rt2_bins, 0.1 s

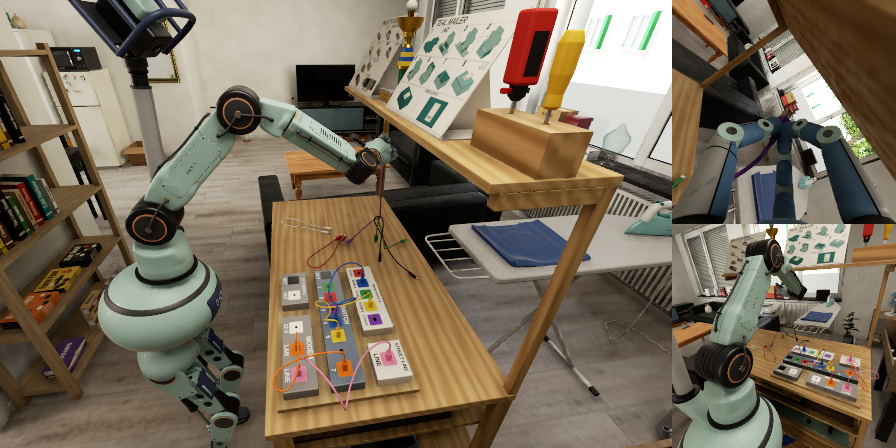R 697 218 1273, 56 83 0, 72 -49 50, 3, tips 0 -12 145, 2 2 141, -11 7 145. Base. Camera 351 -819 1580, 14 85 -50, 99 -16 0

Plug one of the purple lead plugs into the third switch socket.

0 129 128 129 128 128 128 255 128 128 128 128 128 128 128 128 128 128 128 128
